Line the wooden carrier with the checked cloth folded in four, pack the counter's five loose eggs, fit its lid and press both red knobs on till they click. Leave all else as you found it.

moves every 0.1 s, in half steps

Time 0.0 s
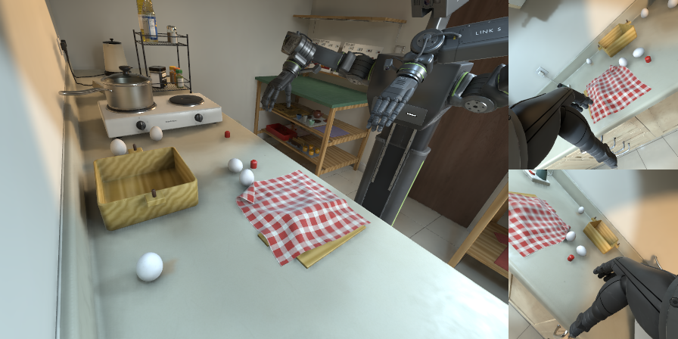C531 R529561459500600500424500435080t513490603i518589604m503590605r489590602l476588586e550517550 L590550402500600500576500565080t513510603i518411604m503410605r489410602l476412586e673489381

R502498500 L502498500
B503501499
B510505497
L502500500 B521509494
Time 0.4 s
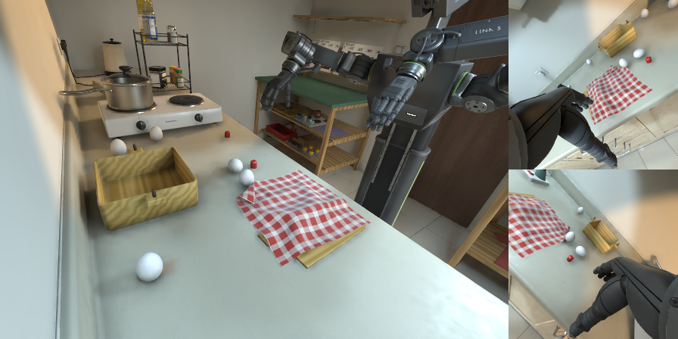C531 R528560458500600500423500436080t513490603i518589604m503590605r489590602l476588586e549517549 L589549401500600500577500564080t513510603i518411604m503410605r489410602l476412586e672489379

B531514491
R500502492 B540518488
B548522486
B553524484
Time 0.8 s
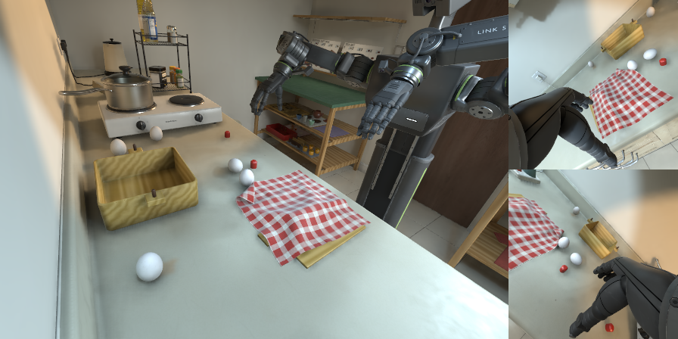C531 R519561445500600500421500439080t513490603i518589604m503590605r489590602l476588586e544517537 L577550386500600500579500562080t513510603i518411604m503410605r489410602l476412586e661490364

B557525483
B558525482
B557525483
B553524484
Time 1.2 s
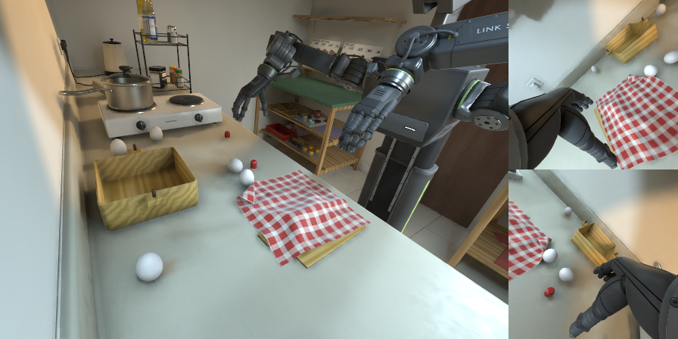C531 R505561429500600500418500443080t513490603i518589604m503590605r489590602l476588586e535517521 L560550367500600500582500558080t513510603i518411604m503410605r489410602l476412586e643489341

B548521486
B542518488
B534515490
B524511492
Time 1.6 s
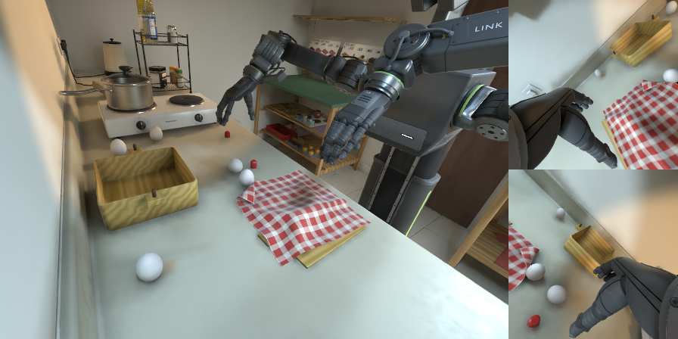C531 R495561418500600500416500445080t513490603i518589604m503590605r489590602l476588586e527517508 L548550355500600500584500555080t513510603i518411604m503410605r489410602l476412586e629489325

B513506496
hold
hold
hold
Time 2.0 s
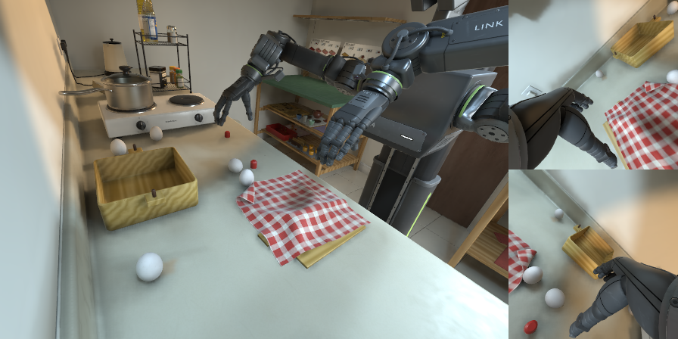C531 R494560418500600500416500446080t513490603i518589604m503590605r489590602l476588586e526517506 L548549354500600500584500554080t513510603i518411604m503410605r489410602l476412586e627489322

hold
hold
hold
hold
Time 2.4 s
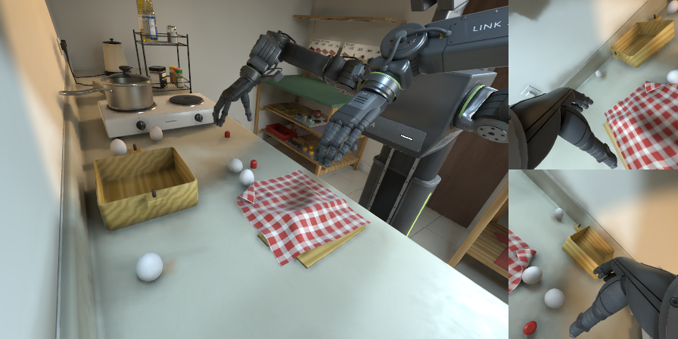C531 R493561417500600500416500446080t513490603i518589604m503590605r489590602l476588586e526517506 L547550354500600500584500554080t513510603i518411604m503410605r489410602l476412586e626489322

hold
R504498502 L504500502
R502510500e498510496 L502510500e498512500
R502526498e498526496 L502528498e498528500
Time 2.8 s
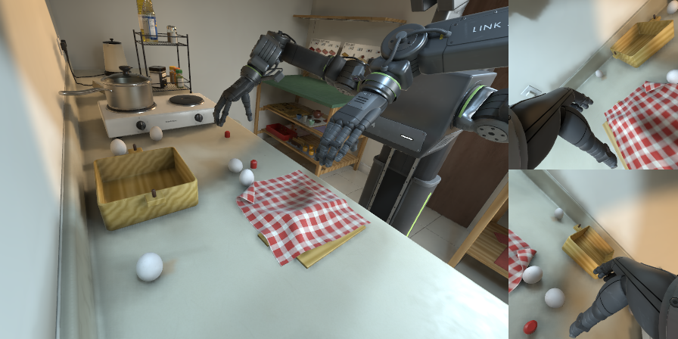C531 R494561418500600500416500446080t513490603i518589604m503590605r489590602l476588586e526517506 L547551354500600500584500554080t513510603i518411604m503410605r489410602l476412586e626490322

R502546498e498544498 L502546498e498546500
R502558500e498556498 L502558500e496556498
R502560500e498558498 L502560502e496558498
R502554502e498554498 L504554502e498556500
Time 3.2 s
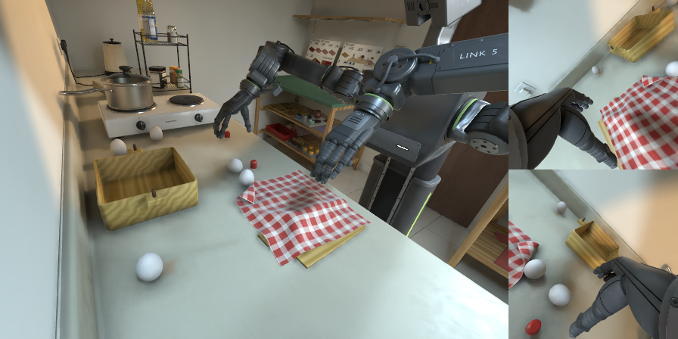C531 R494571418500600500416500446080t513490603i518589604m503590605r489590602l476588586e525525506 L547560354500600500584500554080t513510603i518411604m503410605r489410602l476412586e626498321

R504538500e500546498 L504540500e502548502
R504520500
hold
hold
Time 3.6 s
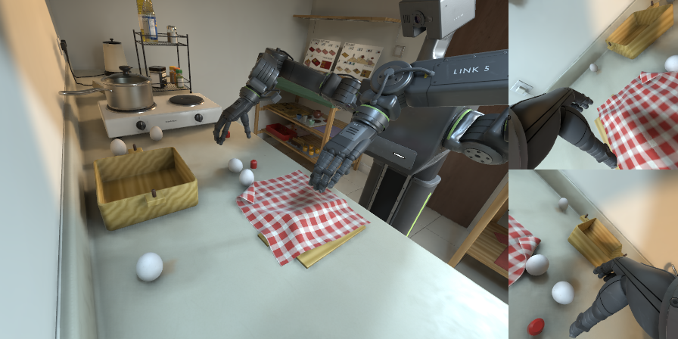C531 R494575418500600500416500446080t513490603i518589604m503590605r489590602l476588586e526531506 L547564354500600500584500554080t513510603i518411604m503410605r489410602l476412586e627504322

hold
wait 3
Ri501500500r500487501l500496502
Ri502500500m501500500r500463494l502476506
Rm502500500r502447471l505451493
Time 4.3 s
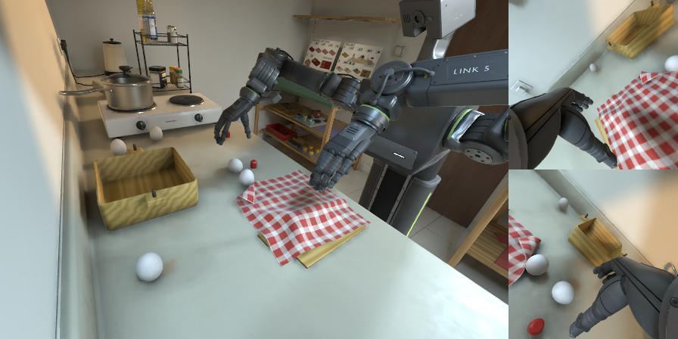C531 R494575418500600500416500446080t513490603i519589604m503590605r489575603l477581589e526531506 L547564354500600500584500554080t513510603i518411604m503410605r489410602l476412586e627504322

Rr502458456l506450469
Rr502482463l504471462
Rr501497482l501493471
Rl500500490
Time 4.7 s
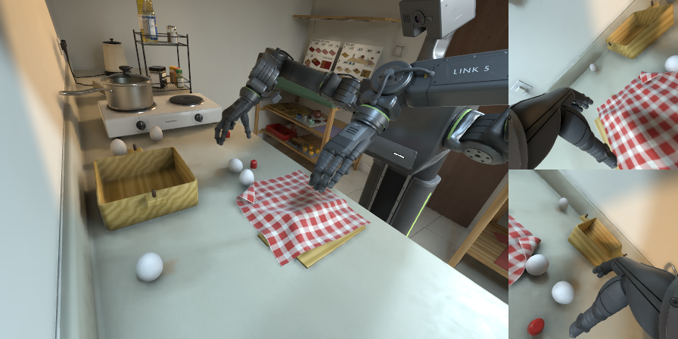C531 R494575418500600500416500446080t513489603i520589604m505590605r492534559l482533555e526531506 L547564354500600500584500554080t513510603i518411604m503410605r489410602l476412586e627504322

Rr500500496l501500496
R504498498498500498500l500500498
R510498490492504492500r500500498l500500498
R518498478482510480500r500500499l500500499
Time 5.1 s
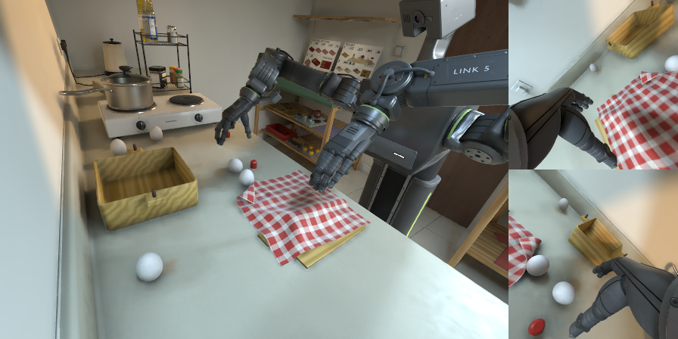C531 R494575417502600499416501446080t513489603i520589604m505590605r492534556l482533551e526531506 L547564354500600500584500554080t513510603i518411604m503410605r489410602l476412586e627504322

R529496464467518464500e498500496
R539490447453526449500e498500496
R547480431441536433500e496502494
R549460419431546415500e496500494
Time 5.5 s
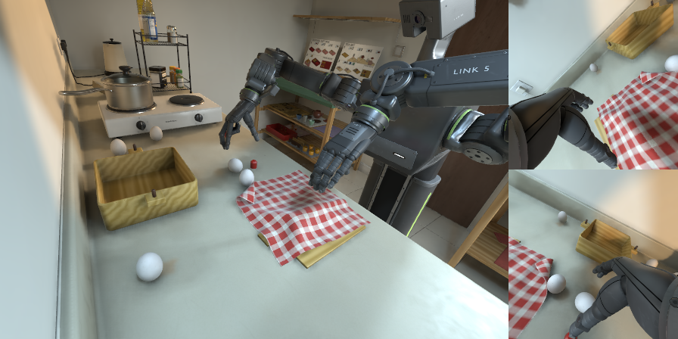C531 R500574409525593474411512456080t513489603i520589604m505590605r492534556l482532550e525531505 L547564354500600500584500554080t513510603i518411604m503410605r489410602l476412586e627504322

R545438411420558397500e494504490
R531412408414568377500e494504490
R507384410408578359500e494506492
R473362422406586339500e494506490
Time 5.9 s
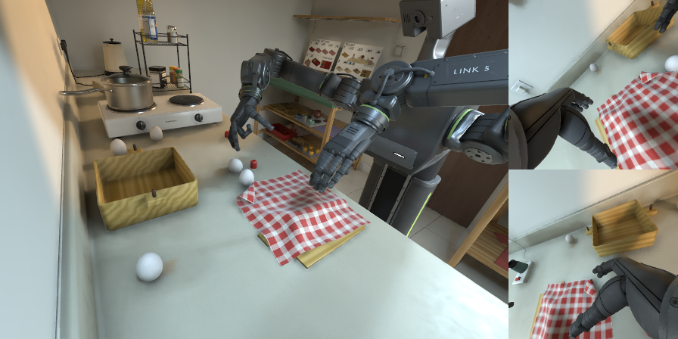C531 R507559392552541425420553473080t513489603i520589604m505590605r492534556l482532550e524532504 L547564354500600500584500554080t513510603i518411604m503410605r489410602l476412586e627504322

R433352441401592323500e494508492
R390354468399594307500e492510488
R350368492397592304500e490506482
R324390515397586310500
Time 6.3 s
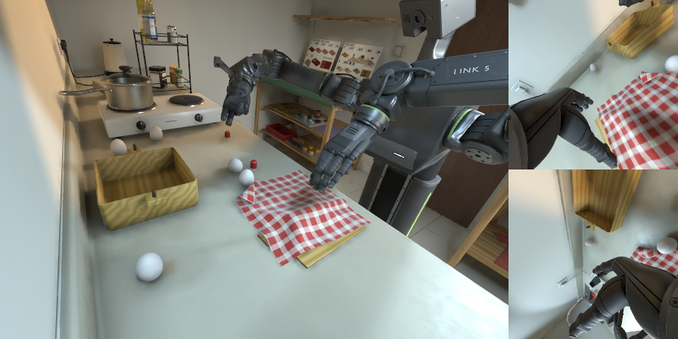C531 R490532383499456410486589456080t513489603i520589604m505590605r492534556l482532550e523532502 L547564354500600500584500554080t513510603i518411604m503410605r489410602l476412586e627503322

R310420531397582320500
R313454545399578329500e483494456
R325490557400578333500e483494452 L502498500
R349528562402578337500
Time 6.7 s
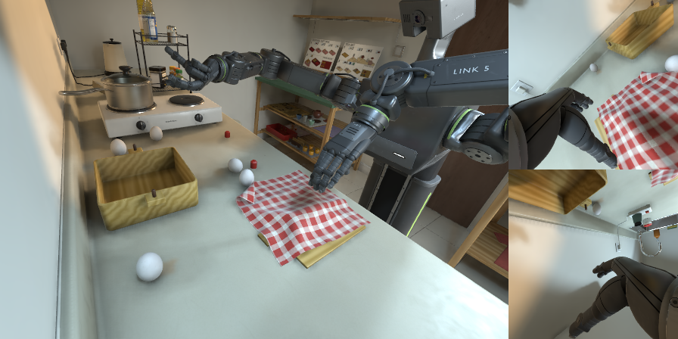C531 R456522391417462459526538411080t513489603i520589604m505590605r492534556l482532550e521531495 L547564354500600500584500554080t513510603i518411604m503410605r489410602l476412586e627503322

R379560562404578341500
R413584557410578349500
R445598551418578357500
R477604542428576367500e489498452
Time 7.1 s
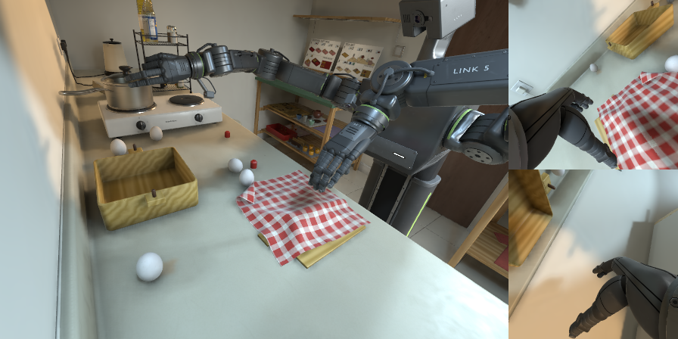C531 R437537402407538503487476404080t513489603i520589604m505590605r492534556l482532550e518531487 L547564354500600500584500554080t513510603i518411604m503410605r489410602l476412586e627503322

R502602532438572377500e491496454
R526594522448566387500e491498456
R542578509456558399500e493502462
R550562501465548411500e493500464
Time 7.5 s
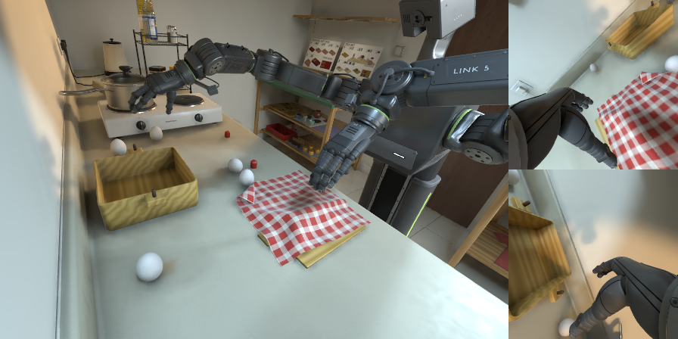C531 R440555407456589509434475429080t513489603i520589604m505590605r492534556l482532550e517531481 L547564354500600500584500554080t513510603i518411604m503410605r489410602l476412586e627503322

R552546495473538426500
R546534493481530440500
R538522493487522456500
R526510496494514472500
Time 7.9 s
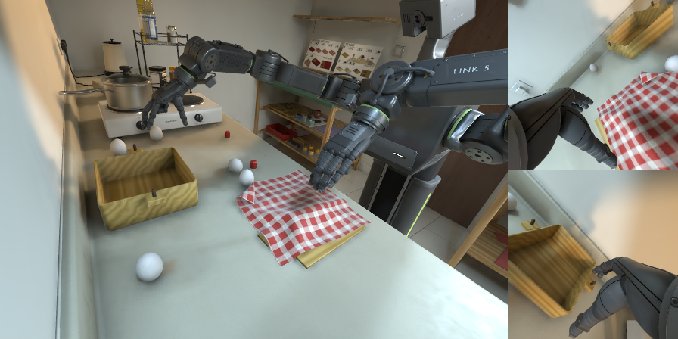C531 R449562406494600501416496446080t513489603i520589604m505590605r492534556l482532550e516531477 L547564354500600500584500554080t513510603i518411604m503410605r489410602l476412586e627503322

hold
hold
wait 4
R504498500
R506498500
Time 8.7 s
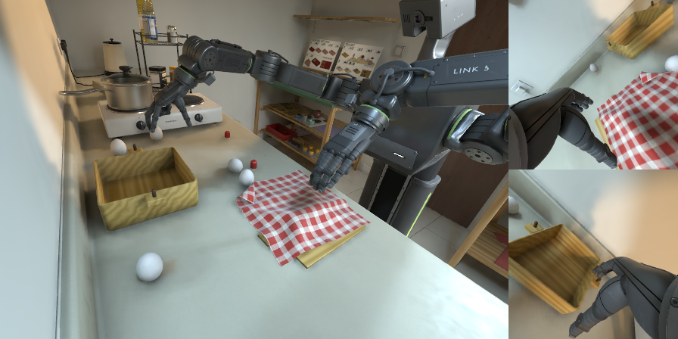C531 R451563405500600500414500449080t513489603i520589604m505590605r492534556l482532550e516531477 L547564354500600500584500554080t513510603i518411604m503410605r489410602l476412586e627503322

hold
hold
hold
R502510502t500503501i500495501m500497500
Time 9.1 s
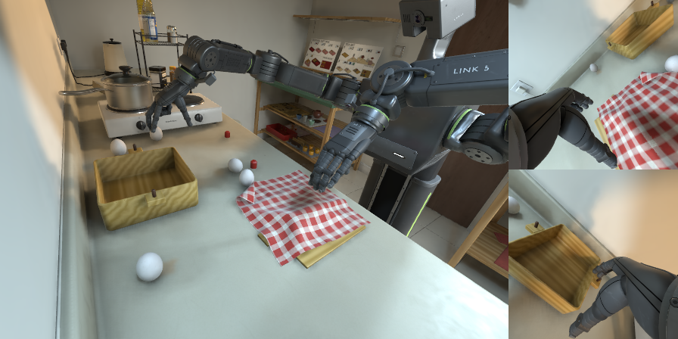C531 R451563405500600500414500449080t513489603i520589604m505590605r492534556l482532550e516531477 L547564354500600500584500554080t513510603i518411604m503410605r489410602l476412586e627503322

R502524502498500500500t500508501i500489501m500492500
R502542502t500512501i500486501m500488500
R502552502t500511500i500488500m500488500
R502548502t500511500i500489500m500488500
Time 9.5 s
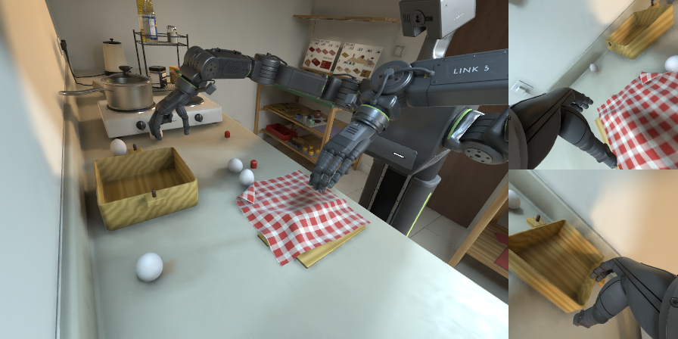C531 R451570405500600500414500449060t513502604i520573605m505577605r492534556l482532550e516534478 L547564354500600500584500554080t513510603i518411604m503410605r489410602l476412586e627503322

R504538500t500512500i500489500m500488500
R504522500t500508500i500496500m500489500
Rt500505500i500495500m500495500
Rt500504500m500496500
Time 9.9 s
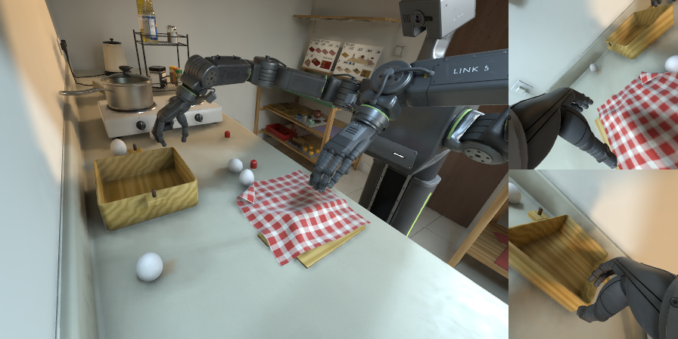C531 R451574405500600500414500449041t513511605i520565606m505566605r492534556l482532550e516536479 L547564354500600500584500554080t513510603i518411604m503410605r489410602l476412586e627503322

Rt500504500
Rt500504499i500497499m500497499
Rt501516497i500492498m500491498r500500498l500500498
R504506500t500504500i500495500m500495500r500499500l500501500
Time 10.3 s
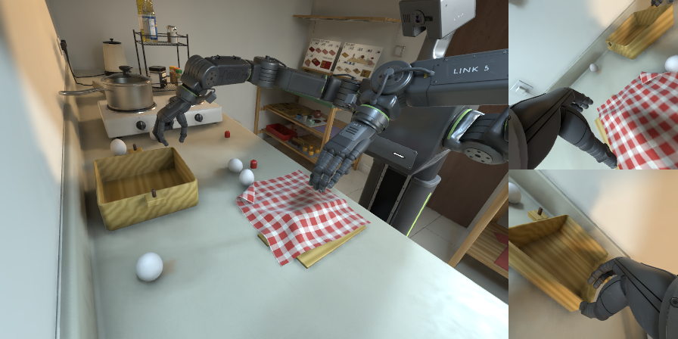C531 R451574405500600500414500449025t513521603i520559604m505559604r492534555l482533549e516536479 L547564354500600500584500554080t513510603i518411604m503410605r489410602l476412586e627503322

R508520496t500502501m500496501r500500501
R510536496t499499501i500498501m500498501r500500501l500500501e498508498
R508546496t500502500
R506546498t501512497i500494498m500494498r500500499l500500499
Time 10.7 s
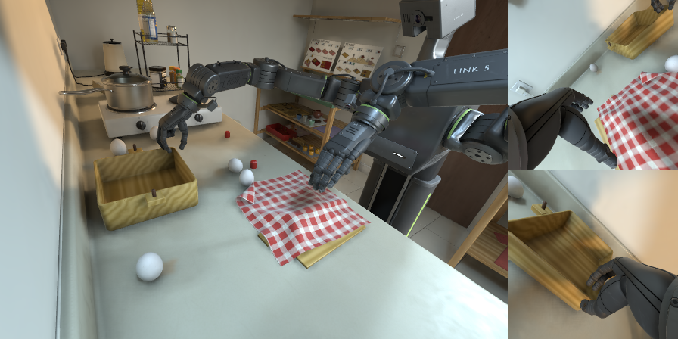C531 R452580405500600500414500449022t513522604i520556605m505556605r492534556l482533550e515537479 L547564354500600500584500554080t513510603i518411604m503410605r489410602l476412586e627503322

R504544500t500501500i500499500m500499500r500500499l501500500
R504532500t500508498i500496499m500496499l500500499
R504520502t501517494i499491498m500491497r500500498l500500498
R504506500t499497501i500501500m500502500r500500501l500500501
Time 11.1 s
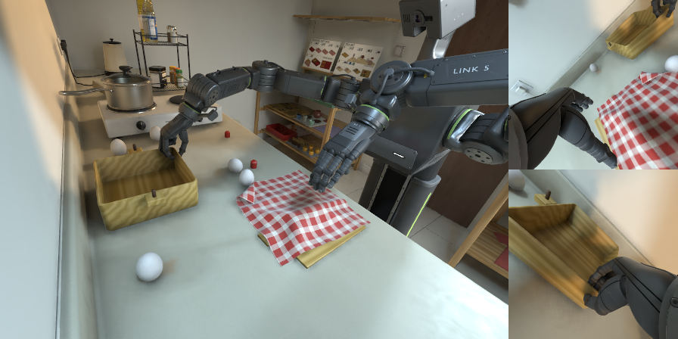C531 R452586405500600500414500449003t513533601i519549604m505549603r492534554l482533549e515540480 L547564354500600500584500554080t513510603i518411604m503410605r489410602l476412586e627503322

Rr500500501l500500501
Rt499487504i501507502m500507503
R502498500t500494501m500503501
Rt500502500i500499500m500498500
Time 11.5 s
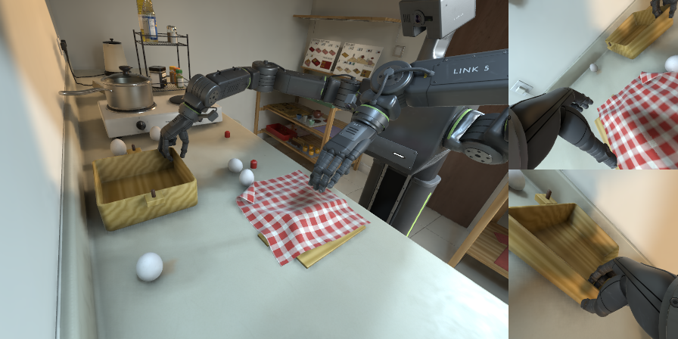C531 R452586405500600500414500449021t512522605i520556605m505556605r492534555l482533550e515540480 L547564354500600500584500554080t513510603i518411604m503410605r489410602l476412586e627503322

Rt501508500i500495500m500495500
Rt500506500
Rt500505500i500495500m500495500
Rt500505500i500495500m500495500
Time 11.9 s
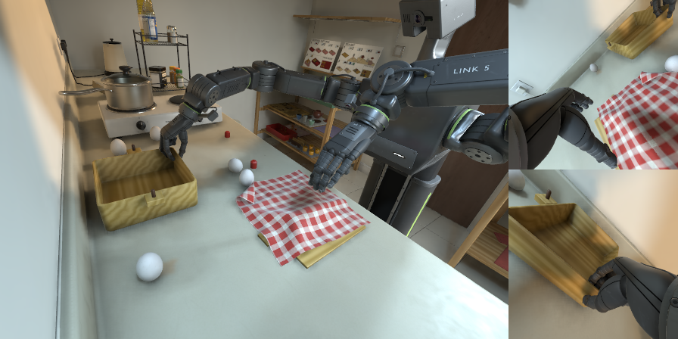C531 R452586405500600500414500449008t513529605i520550605m505550605r492534555l482533550e515540480 L547564354500600500584500554080t513510603i518411604m503410605r489410602l476412586e627503322

Ri500495500m500495500
Rt500505500i500495500m500495500
Rt500505500i500498500m500499500
Rt500505498i499497499m500497498
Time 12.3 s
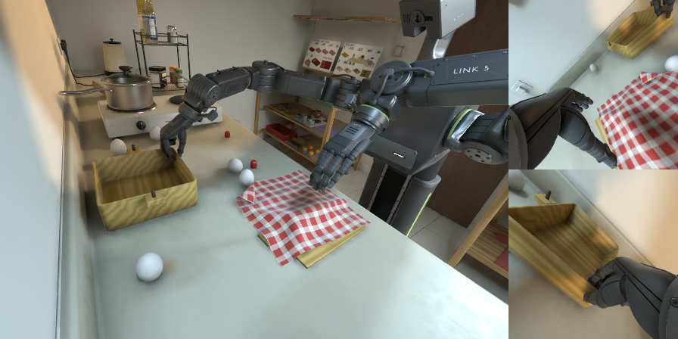C531 R452585405500600500414500449002t513533605i520547606m505548606r492534555l482533550e515540480 L547564354500600500584500554080t513510603i518411604m503410605r489410602l476412586e627503322

Rt501513494i498493497m499493496r500500498l500500498
Rt503520490i497489495m499489494l501500498
Rt503521490i498489495r500500497
Rl501501498
Rr500500498
Rr500500498l500500498
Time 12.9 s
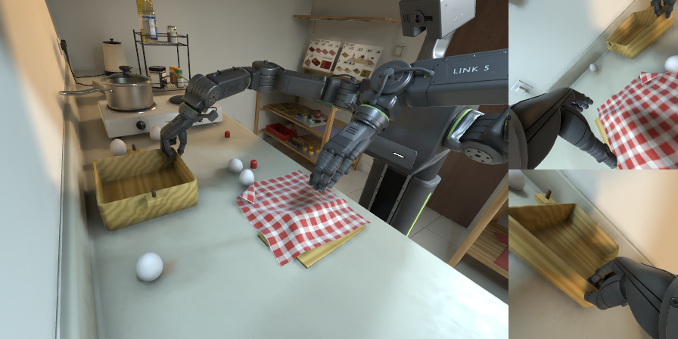C531 R452586405500600500414500449000t513534604i521546605m505546605r492534552l482534547e515540480 L547564354500600500584500554080t513510603i518411604m503410605r489410602l476412586e627503322

Rr500500498l500500498
R504498502
R506498514r500500498l500500498
R508496530
R511496546
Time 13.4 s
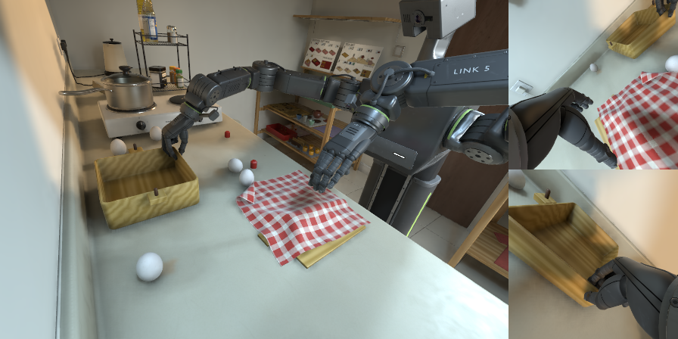C531 R453586407500600500414500449000t513534604i521546605m505547605r492533549l482534544e515540482 L547564354500600500584500554080t513510603i518411604m503410605r489410602l476412586e627503322

R513496560r500501498l500501499
R515496564
R515496566
R515496564502502498500
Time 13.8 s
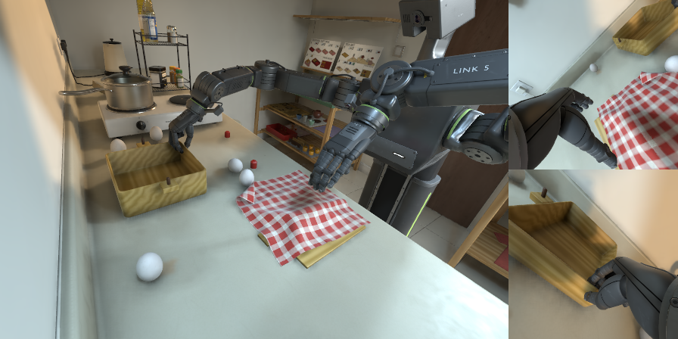C531 R455586418500600499414499449000t513534604i521546605m505547605r492534548l482535543e518541491 L547564354500600500584500554080t513510603i518411604m503410605r489410602l476412586e627503322

R515496564i497489496r499501499l500501499
R515496564
R515498562500500500500
R513498554
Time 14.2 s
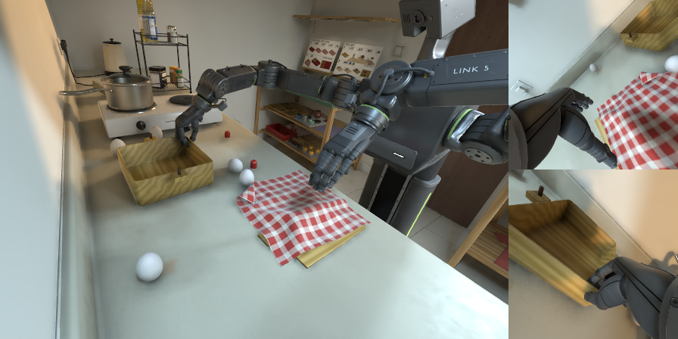C531 R457585428500600500414500449000t513534604i521545605m505547605r491535547l482536543e521542500 L547564354500600500584500554080t513510603i518411604m503410605r489410602l476412586e627503322

R513498544
R508496526
R506496512
hold
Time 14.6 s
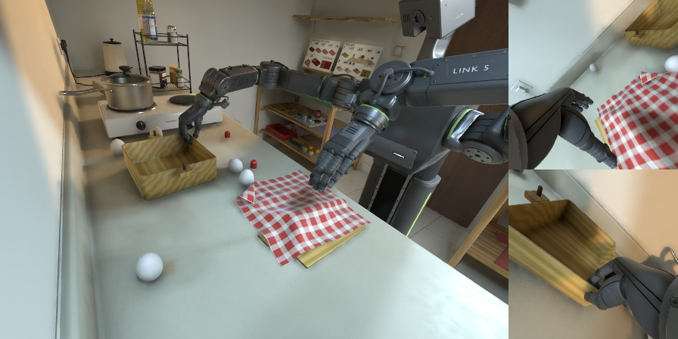C531 R458585433500600500414500449000t512534604i521545605m505547605r491535547l482536543e523542505 L547564354500600500584500554080t513510603i518411604m503410605r489410602l476412586e627503322

hold
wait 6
Li501500500r500507501l500501501
Lm501500500r500532497l501517506
Li502500500m502500500r501553476l505544499
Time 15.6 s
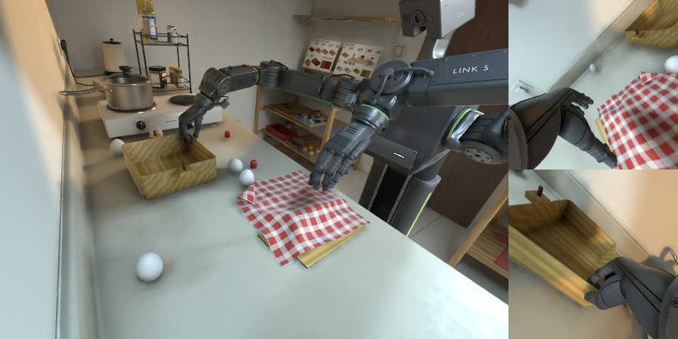C531 R458585433500600500414500449000t512534604i521545605m505547605r491535547l482536543e523542505 L547564354500600500584500554080t513510603i519411604m504410605r489431602l477422590e627503322

Lr502547460l506553476
Lr501524458l504536460
Ll501512466
Lr500500493l500499485
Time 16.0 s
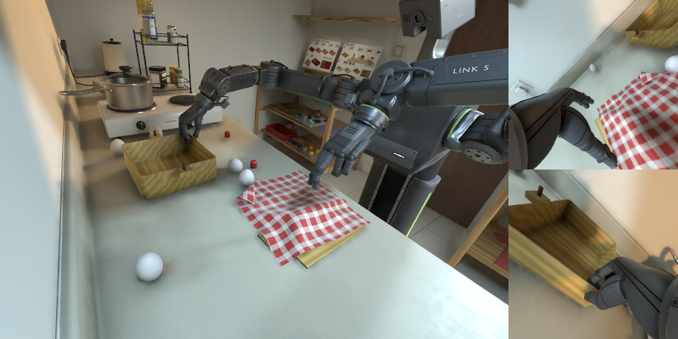C531 R458585433500600500414500449000t512534604i521545605m505547605r491535547l482536543e523542505 L547564354500600500584500554080t513511603i520411604m505410605r491467557l482467553e627503322

Lr501500498l501500497
Rt502511496i498494498m500495498 L502502500500504500500t500495501i500508501m500506500r501500498l501500498
Rt499500500i500499500m500499500 L496504500500510500500t500489501i500514501m500511500
Rt500499500i500501500m500501500 L490510502500518500500t500489501i500514501m500512500
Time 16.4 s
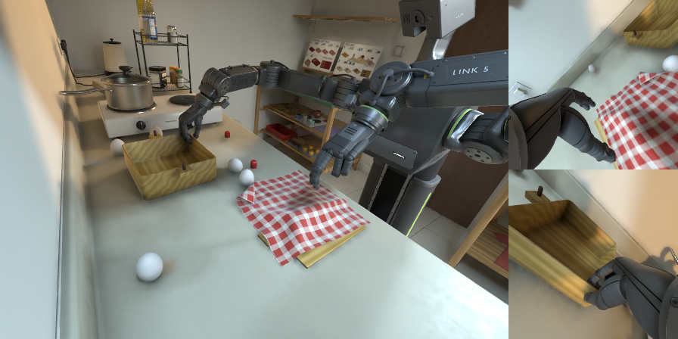C531 R458585433500600500414500449002t512532605i521546606m505547606r491535547l482536543e523542505 L546565354500600500586500552070t513503604i520422606m505418605r492467556l482467550e626504321

Rt500499500i500502500m500502500 L482514502500528500500t500487500i500511500m500512500
Rt500499499i500503499m500503499 L478520502500538502500t500488500i500510500m500512500
Rt500498500i500503500m500503500 L474524502500544502500t500490500i500504500m500510500
R502488498t501492500i500509500m500508500r500500503l500498502e498488494 L472526502500548502500i500504500m500505500
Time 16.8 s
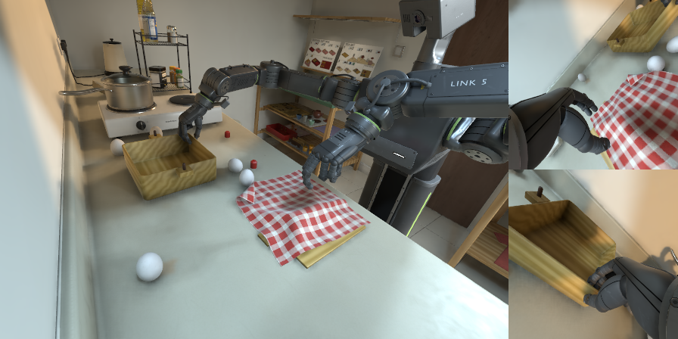C531 R458585433500600500414500449007t512530604i521549605m505551605r491535547l482535543e523542505 L542568355500600500595500532046t513490605i520432606m505432605r492467555l482467550e625508319

R502470498500498500500t501487500i500513500m500513500r500499503l500499502 L470526502502548502500t500495500i500503500
R510450496500492500500t500483500i499516500m500516500r500499506l500499504 L468524502502548502500t501482497i499511498m500508498r500499498l500500498
R522434490500484500500m500511500 L470526502500548502500t500497500i500502500m500503500r499500500l500500499
R542438481500474500500m500505500l501498503 L470526504500548502500t500503500i500498500m500499500l500500501
